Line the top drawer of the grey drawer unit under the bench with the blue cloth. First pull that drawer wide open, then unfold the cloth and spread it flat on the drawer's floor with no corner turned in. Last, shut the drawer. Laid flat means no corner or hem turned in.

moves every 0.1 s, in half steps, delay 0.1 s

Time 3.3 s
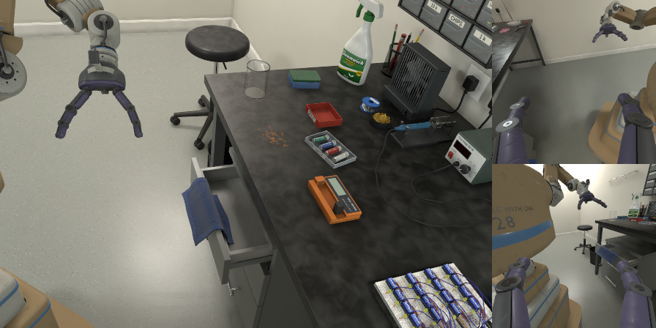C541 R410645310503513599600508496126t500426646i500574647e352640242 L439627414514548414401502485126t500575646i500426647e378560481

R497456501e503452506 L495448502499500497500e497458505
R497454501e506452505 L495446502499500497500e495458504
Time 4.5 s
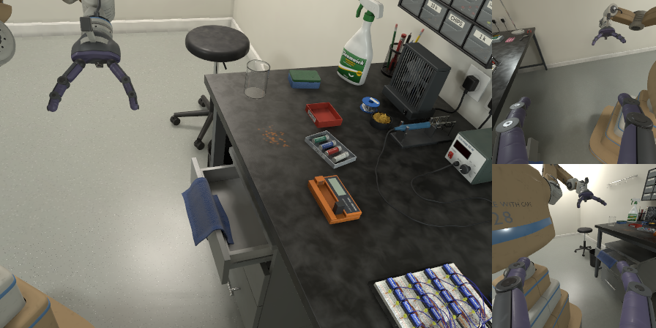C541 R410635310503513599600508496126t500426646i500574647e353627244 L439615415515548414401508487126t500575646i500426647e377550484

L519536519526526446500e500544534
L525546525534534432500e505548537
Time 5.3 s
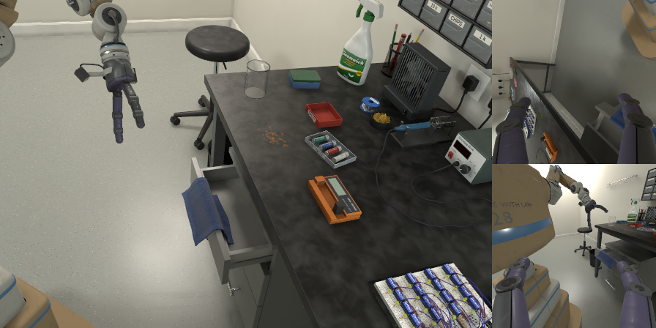C541 R410635310503513599600508496126t500426646i500574647e353627244 L453640426530569434468572562126t500575646i500426647e386560492

L533558528555558434500
L531558527557560439500
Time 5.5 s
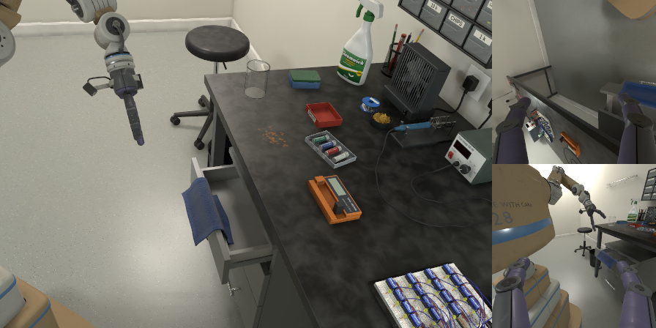C541 R410634310503513599600508495126t500426646i500574647e353627244 L457647430535573441500562578126t500575646i500426647e391562492

L531560527562562442500
L531560527562562447500
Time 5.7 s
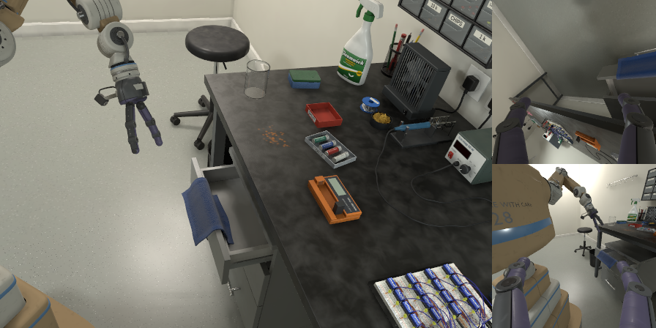C541 R410635310503513599600508495126t500426646i500574647e353627244 L460654433538578450531540586126t500575646i500426647e396564493

L531558527562566451500
L531560527564568455500
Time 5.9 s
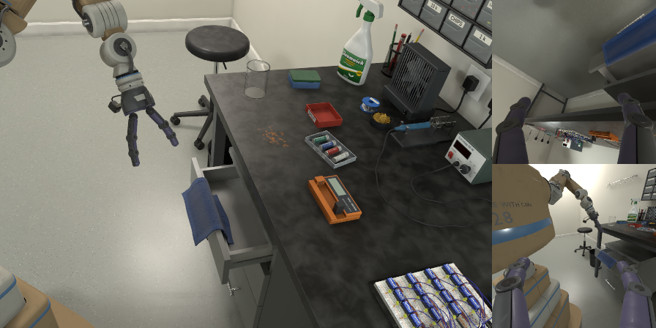C541 R410635310503513599600508495126t500426646i500574647e353627244 L464661436542581458557513581126t500575646i500426647e401568493

L533560528567568458500
L533560528569570464500e555546499
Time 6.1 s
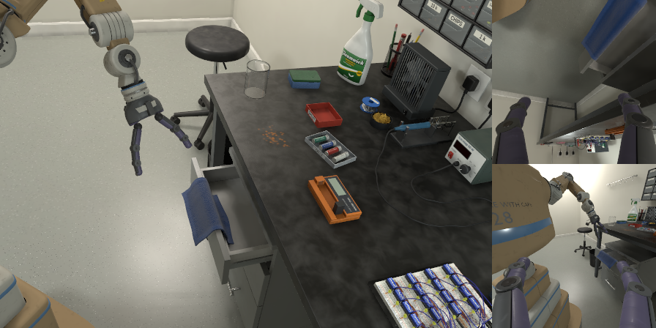C541 R410634310503513599600508495126t500426646i500574647e353627244 L468668439545583467576484564126t500575646i500426647e407573494

L531558527569568468500e551550497
L531560527569570473500
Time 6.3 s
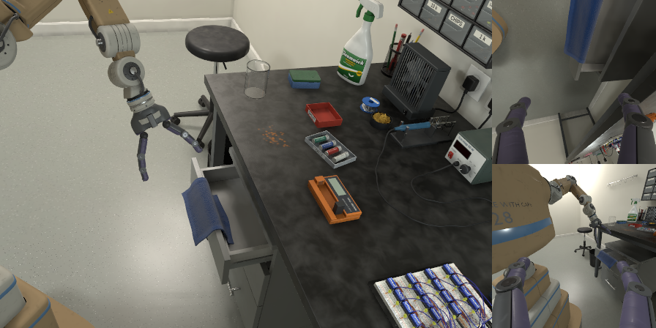C541 R410634310503513599600508495126t500426646i500574647e353627244 L472674443548585476585462536126t500575646i500426647e413578493

L531560527570572478500
L531560527573570482500
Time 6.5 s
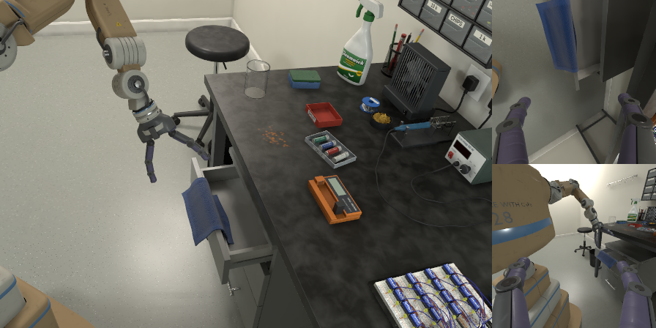C541 R410634310503513599600508495126t500426646i500574647e353627244 L476682446550586485587450500126t500575646i500426647e417585493

L531560527573570486500
L531560527574572492500
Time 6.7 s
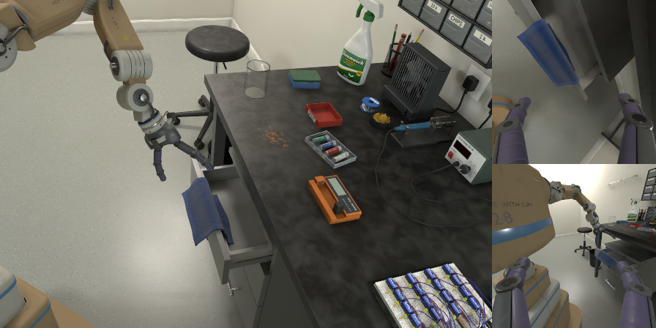C541 R410634310503513599600508495126t500426646i500574647e353627244 L480688449552586495579450465126t500575646i500426647e420594493

L532560526574570496500
L530556525568564500500
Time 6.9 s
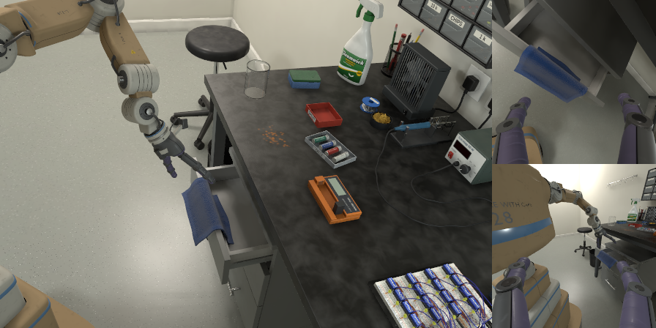C541 R410634310503513599600508495126t500426646i500574647e353627244 L483695453553585504566463434126t500575646i500426647e422604491

L525550522562558503500
L520538517551546502500
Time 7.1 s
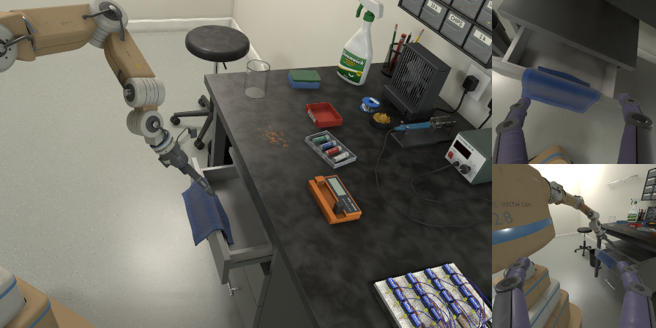C541 R410634310503513599600508495126t500426646i500574647e353627244 L486701455553584512549481415126t500575646i500426647e423612489

L514526512538534502500
L510516507524522501500
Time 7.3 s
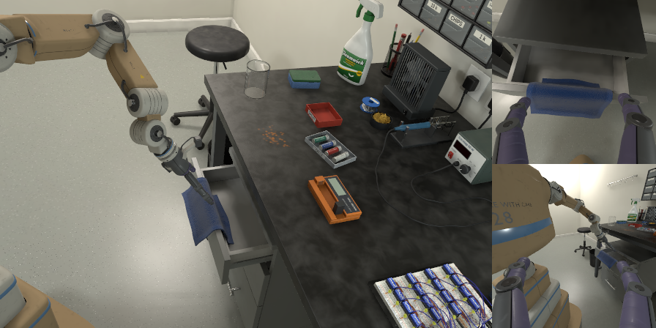C541 R410634310503513599600508495126t500426646i500574647e353627244 L488705457555582517537495407126t500575646i500426647e424616488

L503506504512512499500
hold
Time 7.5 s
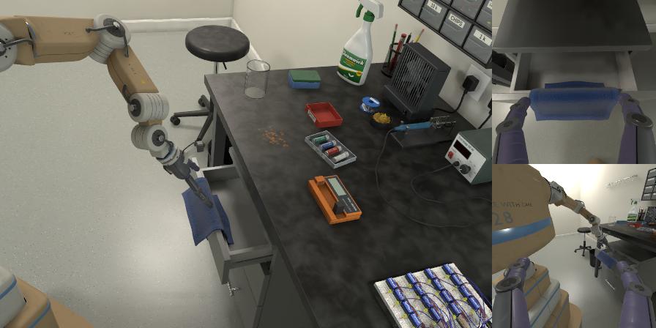C541 R410634310503513599600508495126t500426646i500574647e353627244 L489706457556581519532500405126t500575646i500426647e424617487

L498496499
hold
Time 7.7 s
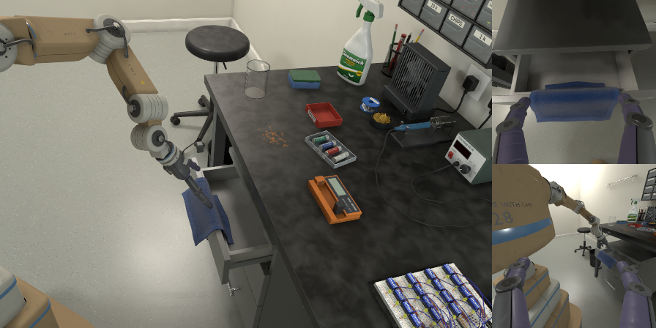C541 R410634310503513599600508496126t500426646i500574647e353627244 L489706457556581519532500405126t500575646i500426647e424617487

L500498500
L513508505501500498500
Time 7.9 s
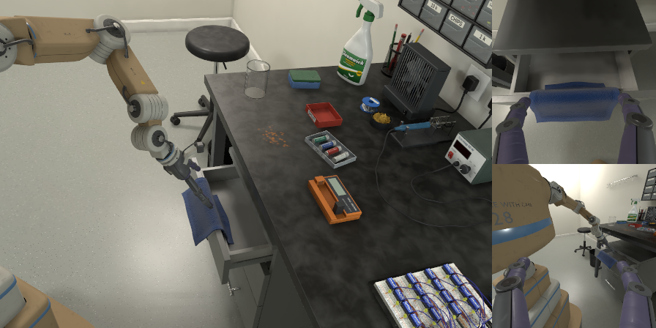C541 R410634310503513599600508496126t500426646i500574647e353627244 L489706457556581519532499405126t500575646i500426647e424617487

L529524509503500495500
L549540514504500493500
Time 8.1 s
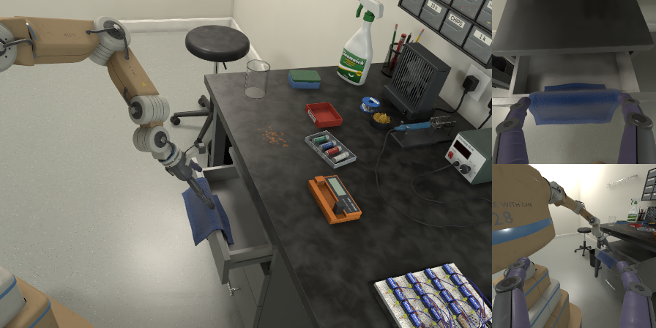C541 R410634310503513599600508496126t500426646i500574647e353627244 L492709458557580519532500405126t500575646i500426647e424620486

L560550518501500494500
L554560517499500502500
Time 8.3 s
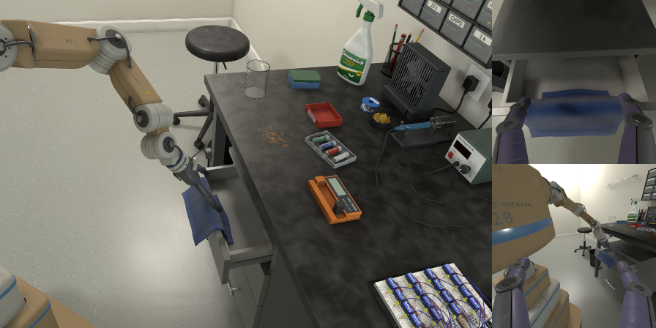C541 R410634310503513599600508495126t500426646i500574647e353627244 L499714460558579520532500405126t500575646i500426647e425626483

L543568513496500512500
L525564509493500521500
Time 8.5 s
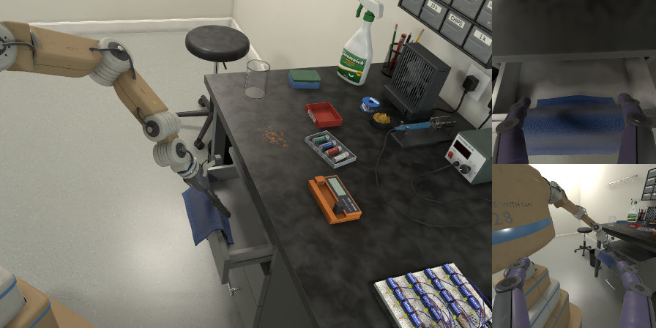C541 R410634310503513599600508495126t500426646i500574647e353627244 L504722462555581519532500405126t500575646i500426647e427631477

L508556502490500528500
L485534494489500526500
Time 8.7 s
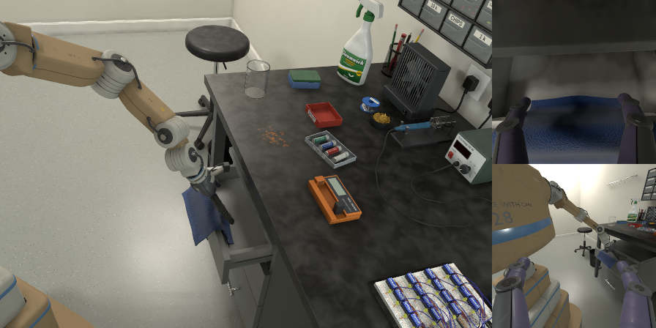C541 R410634310503513599600508495126t500426646i500574647e353627244 L505729463546587516532500405126t500575646i500426647e430635471

L465512486492500520500
L447500481495500518500
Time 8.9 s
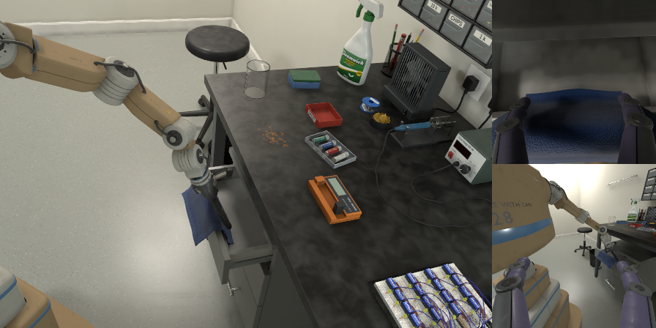C541 R410634310503513599600508496126t500426646i500574647e353627244 L502731461539591513532499405126t500574646i500426647e431635470

L429498476496500516500
L408500469496500512500
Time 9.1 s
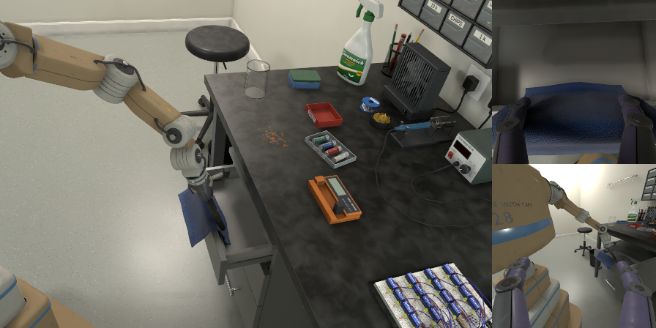C541 R410634310503513599600508496126t500426646i500574647e353627244 L495731459534593511532500405126t500574646i500426647e430634473

L396500466497500510500
L391500463497500510500
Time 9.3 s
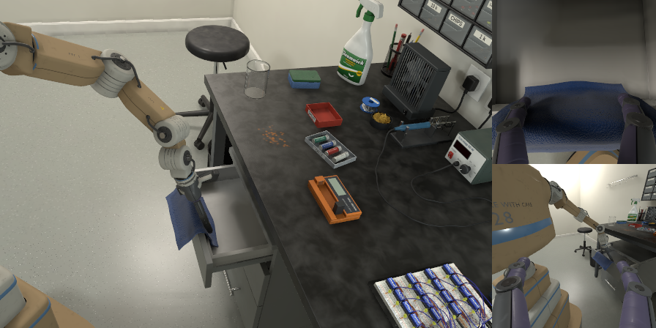C541 R410634310503513599600508496126t500426646i500574647e353627244 L485731455531594511532500405126t500575646i500426647e427633477

L389498462497500510500
L391498463498500508500
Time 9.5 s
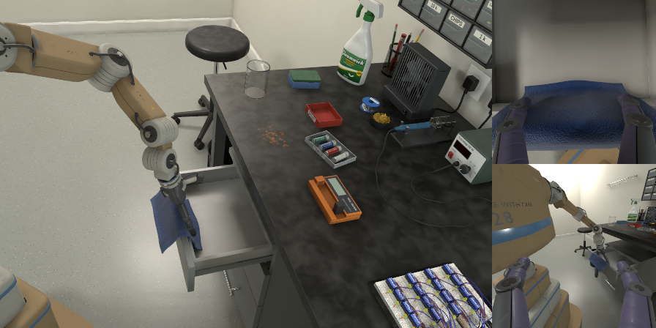C541 R410634310503513599600508496126t500426646i500574647e353627244 L474731451528595510532500405126t500574646i500426647e424631480

L391498463498500508500
L389500462495500509500
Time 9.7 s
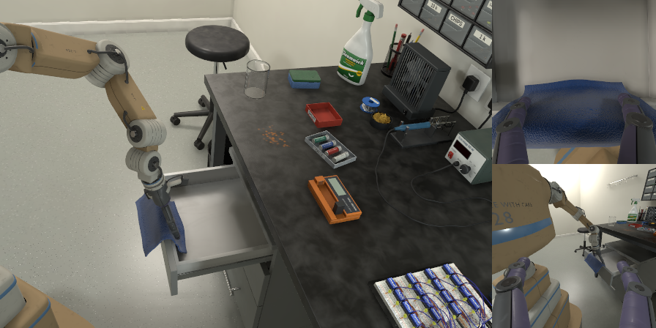C541 R410634310503513599600508496126t500426646i500574647e353627244 L463731448526596509533500405126t500574646i500426647e422631482

L391498463495500509500
L391498463497500510500
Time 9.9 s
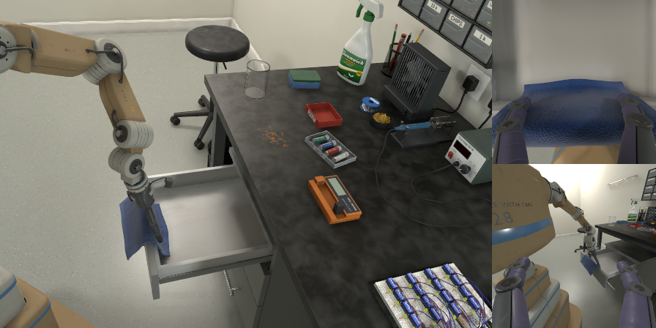C541 R410634310503513599600508496126t500426646i500574647e353627244 L451731444523597508532500405126t500574646i500426647e420630483

L399500465498500508500
L414500470496500507500
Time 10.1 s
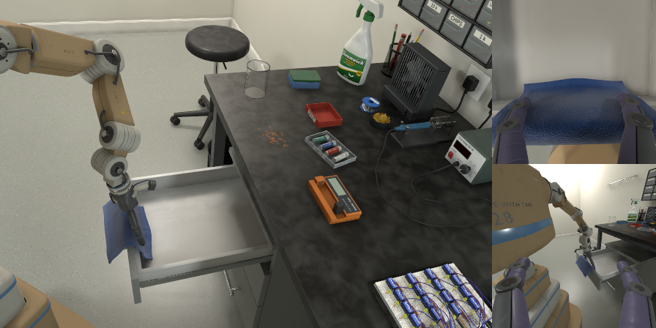C541 R410634310503513599600508496126t500426646i500574647e353627244 L440732440520598507533500405126t500574646i500426647e418632484

L429498476497500505500
L450498483498500504500
